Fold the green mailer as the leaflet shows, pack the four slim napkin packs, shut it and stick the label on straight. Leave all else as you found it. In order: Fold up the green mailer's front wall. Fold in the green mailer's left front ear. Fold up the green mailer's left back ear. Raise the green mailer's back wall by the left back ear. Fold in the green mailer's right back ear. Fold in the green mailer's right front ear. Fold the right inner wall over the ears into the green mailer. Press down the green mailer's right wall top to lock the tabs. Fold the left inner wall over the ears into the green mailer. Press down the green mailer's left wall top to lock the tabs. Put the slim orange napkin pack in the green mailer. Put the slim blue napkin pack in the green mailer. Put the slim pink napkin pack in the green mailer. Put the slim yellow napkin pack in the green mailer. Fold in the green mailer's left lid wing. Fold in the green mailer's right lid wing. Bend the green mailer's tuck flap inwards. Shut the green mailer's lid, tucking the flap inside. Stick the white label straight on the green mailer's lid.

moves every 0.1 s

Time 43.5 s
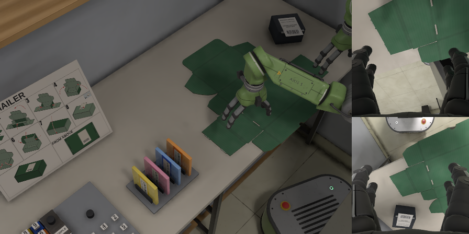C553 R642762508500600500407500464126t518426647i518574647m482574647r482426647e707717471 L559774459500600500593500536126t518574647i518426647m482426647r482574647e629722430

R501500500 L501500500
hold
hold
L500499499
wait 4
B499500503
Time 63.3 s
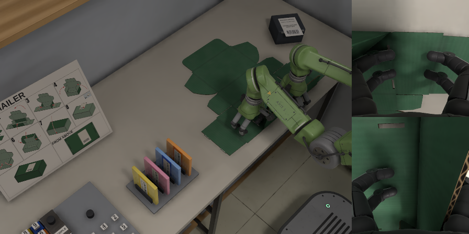C553 R608809499500600499567499426048t518468630i518532631m482532631r482469630e677750467 L567805472499600500426499433048t518532631i518469631m482468630r482532631e612750412

L524501512i500499500
L515501504
Ri500499499 L507501501
L502501500
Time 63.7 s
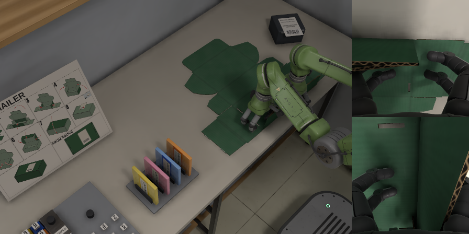C553 R608809499500600499567499426048t518468630i518532631m482532631r482468630e677750467 L574805475499600500426499432048t518532631i518468631m482467630r482532631e615750411

Rt500497502m500500499r500487506 L498500500
L486498498i500499499
Rt500498502 L473495497501500499500
Rr500486507 L460493500503500497500
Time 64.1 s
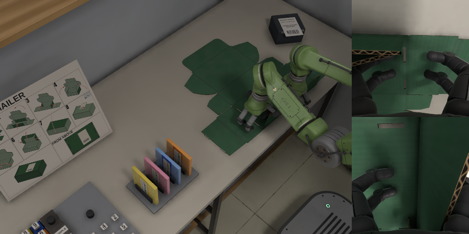C553 R608809499500600499567499426047t518468630i518531630m482532630r482468630e677750467 L569804474500600500426500432049t518532631i518468630m482467630r482532631e613750412

L453493506504501495500
Ri500501501 L450496515505504493500
Rt500499502m500500501 L452499523507506492500i500500501
L459503529507509492500
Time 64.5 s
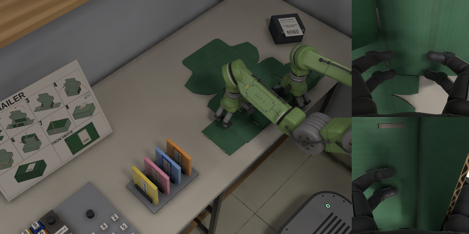C553 R608809499500600499567499426048t518468630i518532631m482532630r482468630e677750467 L550802480511599508424513437049t518532631i518467630m482467630r482532631e597743421

Rt500499502 L468506531506511493500
Rt500499502r500485507 L476506527505510494500i500501500
Rt500499502 L483505521504507496500
Rt500499502r500484507 L491503512503504498500
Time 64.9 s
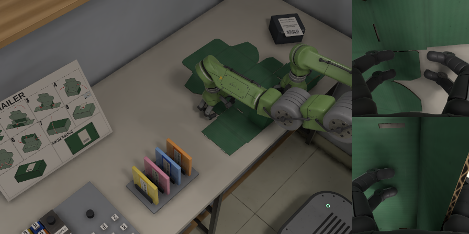C553 R608809499500600499567499426047t518469630i518532631m482532631r482469630e677750467 L539804491522597512418525449049t518532631i518468631m482467630r482532631e581729432

hold
Rt500499502r500483507
hold
Rr500482507
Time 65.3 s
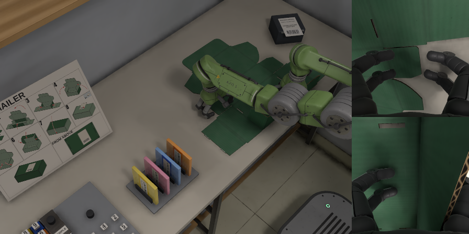C553 R608809499500600499568499426047t518469630i518532631m482532631r482469630e677750467 L539804492522597513417526450048t518532631i518468631m482467630r482532631e580727433

hold
Rt500500502 L499501502
Rm500500499r500481507 L499502503
hold
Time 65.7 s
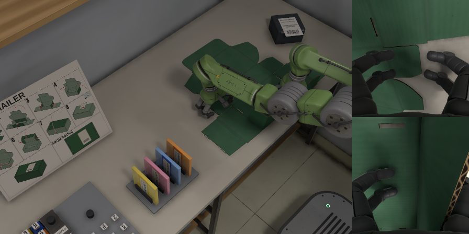C553 R608809499500600499568499426047t518469630i518532631m482532630r482469630e677750467 L539805492522597513417526450048t518532631i518468631m482467630r482532631e580726433

hold
Ri500500499
hold
Rr500480506 L500502501
Rm500500501r500480507 L500507501
L499509501
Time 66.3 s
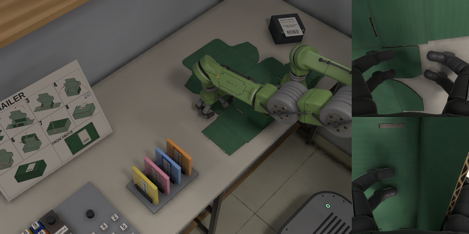C553 R608809499500600499568499426047t518469630i518532630m482532630r482469630e677750467 L539806492522597513417526450048t518532631i518468631m482467630r482532631e579726434

Ri500499500 L499507501
Rr500479506 L501504501
Ri500499501 L504503503500501500500
Ri500500501 L506502505500502500500
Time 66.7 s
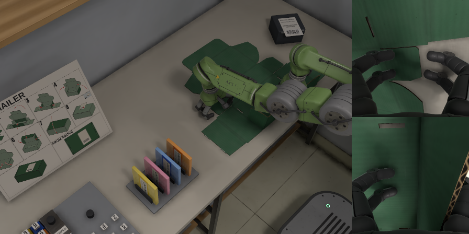C553 R608809499500600499568499426047t518469630i518531630m482532631r482469630e677750467 L539807493522597513417526451048t518532630i518468631m482467630r482532630e579725435

L506502505
L504502504500501500500
Rt499501502 L503502503501501501500
L502501502504501503500
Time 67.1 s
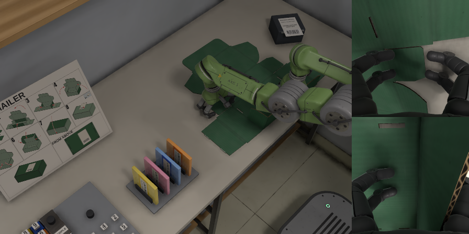C553 R608809499500600499568499426047t518469630i518532631m482532631r482468630e677750467 L540807494521597513416525452048t518532630i518468631m482467630r482534631e581727435

L502501501508501505500r500497500
Rt500501502r500479506 L502500500511501507500
Rm500500499 L502499500512501508500t500500501
L502499501513499508500r500495500
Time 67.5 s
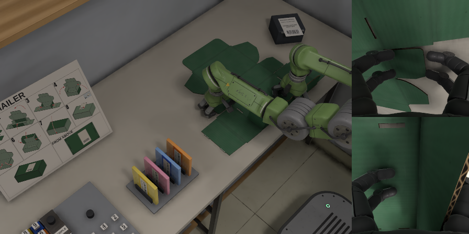C553 R608809499500600499568499426046t518469630i518532631m482532631r482468630e677750467 L540807494512596526413523456048t518532630i518468631m482467630r482535631e589738426

L502499503513497508500r500495499
Rm500501500 L502499504511493507500r500495499
Rt501500502 L502500505510489505500r500494499
Ri500501499r500480506 L502500507508485502500
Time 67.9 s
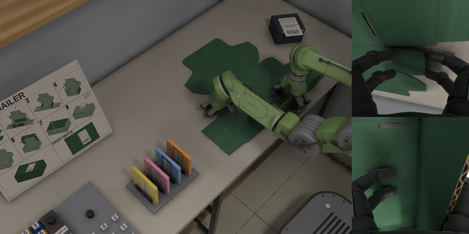C553 R608809499500600499568499426046t518469630i518532631m482532630r482467630e677750467 L540806495499591541416521451048t518532631i518468631m482467630r482534631e598746418

Rr500481506 L501500508506481499500r500494498
L499500509504477497500
L498501509503474495500t500501500
Rt500500502m500500501r500483507 L496501508501473492500t500501501
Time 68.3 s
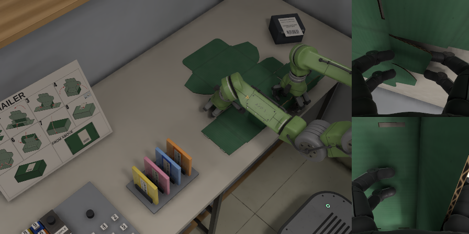C553 R608809499500600499568499426047t519469630i518533630m482532630r482466630e677750467 L539805498488589545436527428048t518532631i518468631m482467630r482531630e601748416

Ri500500501 L494502505497473488500
L493504505492478483500
Ri500499501r500484507 L495507505487489479500r500501501
Rt499500502i500499500m500499500 L500506503486503481500t500499501r500503501
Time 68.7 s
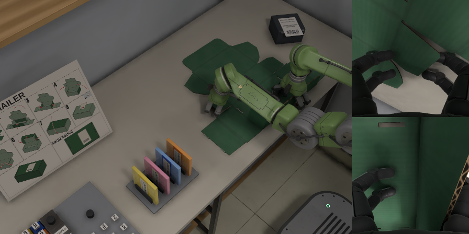C553 R608809499500600499568499426047t519469631i518533631m482533631r482466630e677750467 L537806499497595532466529411049t518533631i518468631m482467630r482528630e593740425

L508504502491520489500r500504501
Rr500484507 L510501501497524496500t500499501
Rr500484507 L506500501499515499500
L502500501
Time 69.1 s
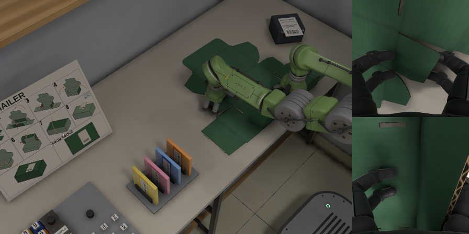C553 R608809499500600499568499426046t518470630i518532631m482532631r482467630e677750467 L540807499513597522447526419048t518532632i518468631m482467630r482532631e586732432

Rt500498502
Rm500500499
L502499501500506500500
Rt501498502r500485507 L507496499500519499500
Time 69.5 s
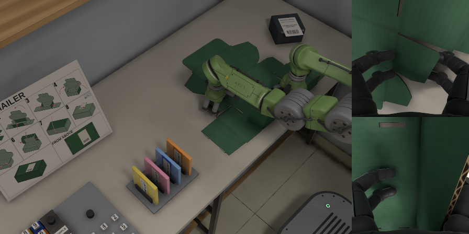C553 R608809499500600499568499426046t518470630i518532631m482532630r482467630e677750467 L541807499514597522444525421048t518532632i518468631m482467630r482532631e585731432

L509492500499524499500
Rt501497502 L507487503499515500500
Rt500497502 L507485506r500499500
L509484508
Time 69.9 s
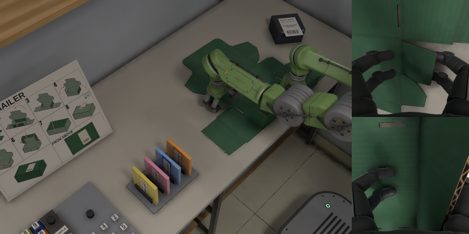C553 R608809499500600499568499426046t519470630i518532631m482532630r482467630e677750467 L544802499518597517428525435048t518532632i518468631m482467630r482533631e585730434

L511486511r500498500
L514488514
Rm500500501r500486507 L517492516
Rt500497502 L519497518r500498499
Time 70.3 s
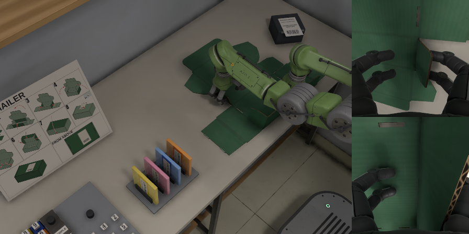C553 R608809499500600499568499426046t519470630i518532631m482532630r482467630e677750467 L550797504518597517428525435048t518532632i518468631m482467630r482532631e588729436

L519503518
L517508517
Rt499496502 L515512514
L512515511r500501500
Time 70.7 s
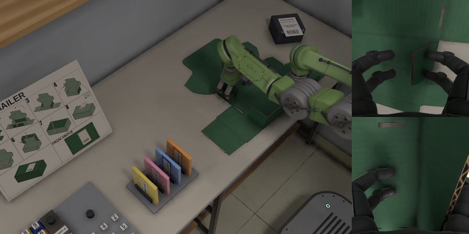C553 R608809499500600498568499426046t519470630i518532631m482532631r482467630e677750467 L557799511518597517428525435048t518532632i518468631m482467630r482531630e591729440

L508516508
Rr500487507 L505514506
Ri500499499m500500499 L503510504
Rt500497502
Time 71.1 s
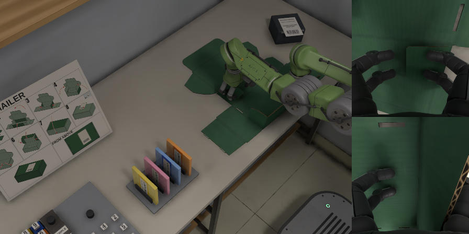C553 R608809499500600499568499426046t518469630i518532631m482532631r482467630e677750467 L560804513519597517428525435048t518532632i518468631m482467630r482532630e591728442

Rm500501499 L498498500r500500501
Rm500501500r500488508 L495490497
Rt501497502i500501500 L492484493
L489483489499500501500
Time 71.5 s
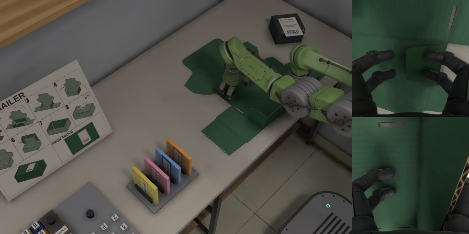C553 R608809499500600498568499426046t518469630i518531630m482532630r482467630e677750467 L558801512518597517428525435048t518532632i518468631m482467630r482532631e591729440

Ri500501501 L487486487497500503500
L487491485494500507500
L489497485492500510500t500500499
Rr500488507 L491499486492500511500
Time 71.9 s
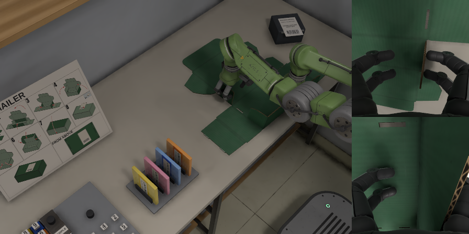C553 R608808499500600498567499426047t519469630i518532631m482533630r482467630e677750467 L553796506509599511427514434048t518532632i518468631m482467630r482532631e593730438

Rt500497502 L492500488493499510500
Rm500499501 L494500491495500508500
Rt499497502 L496501494496500505500
hold
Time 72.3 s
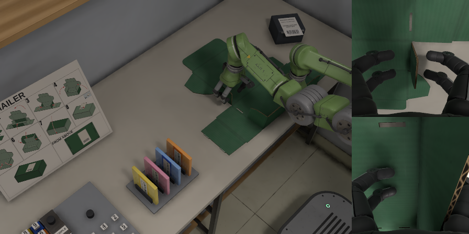C553 R608808499500600498568499426047t519469631i518532631m482532631r482467630e677750467 L550796501498600503426500433048t518532631i518468631m482467630r482532631e595732436

hold
Rt500498502 L499500501
Rm500500499
Ri500499500
Lm500507504r500493504
hold
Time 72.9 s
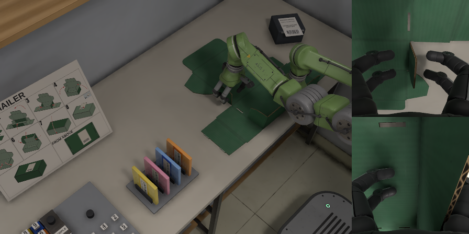C553 R608808499500600499568499426047t518469631i518532631m482532630r482467630e677750467 L550796501497600502426500433048t518532631i518468631m482468631r482531632e595732437

Lm500507504r500493504
Lm500508503r500491502
Rm500501500 Lm500509502r500490501
Lm500510501r500489500
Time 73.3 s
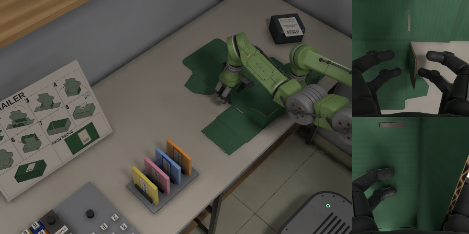C553 R608808499500600499568499426047t518469631i518532631m482532630r482467630e677750467 L550796501497600502426500433048t518532631i518468631m482478636r482520636e595732437

Lm500512499r500488498
Rt500499502 Lm500512498r500488497
Lm500512497r500488497
Rm500500501 Lm500512496r500488496
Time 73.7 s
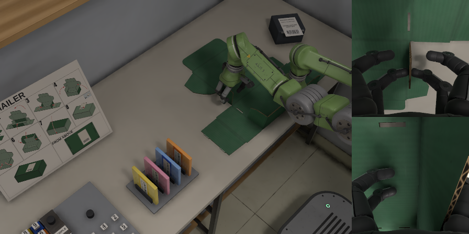C553 R607808499500600499568499426047t518469631i518532631m482532630r482468630e677750467 L550796501497600502426500433048t518532631i518468631m482491635r482507634e595732437

Rt501499502 Lm500512495r500488495
Ri500501500r500488507 Lm500513494r500487494
Ri500501499
hold
L500501501
Rt500498502
Rm500499500 L501500500500501500500
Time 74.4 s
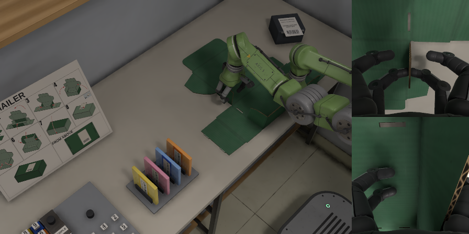C553 R607808499500600499568499426047t519469631i518533630m482533631r482468631e677750467 L550796501497600502426500433048t518532631i518468631m482492635r482506635e595732437

Rm500499500 L503499498
Rt499498502i500499501m500499499 L505498495
L508497492
L510497489
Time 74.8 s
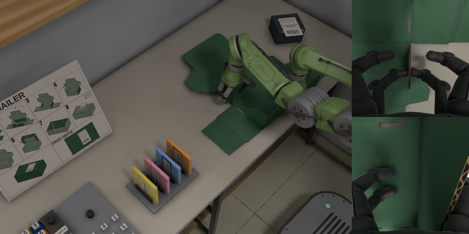C553 R607808499500600499568499426047t518469631i518532631m482531631r482468630e677750467 L551795499497600503426500433048t518532631i518468631m482492636r482506635e597734435

L512498487
L514499485
L515501483
Rm500501500r500487506 L516503482
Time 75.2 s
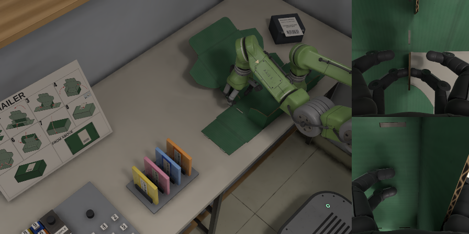C553 R607808499500600499568499426046t518469631i518532631m482531630r482468630e677750467 L556793494497600504426500433048t518532631i518468631m482492636r482506635e601738429

Rt500498502 L516505482
L515508483
L514509485
L513511486
